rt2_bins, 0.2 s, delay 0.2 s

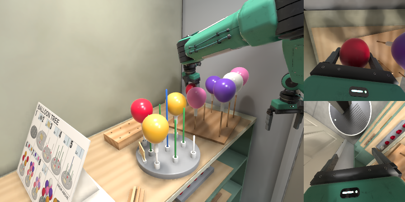R 202 -100 122, 0 0 -100, 50 87 0, 110. L 724 -63 146, 0 -20 -98, -100 -2 0, 85. Base. Camera -136 722 569, 80 -45 -39, -51 -86 -5

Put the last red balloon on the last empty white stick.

0 128 128 128 128 128 128 0 128 128 144 128 128 128 73 128 128 128
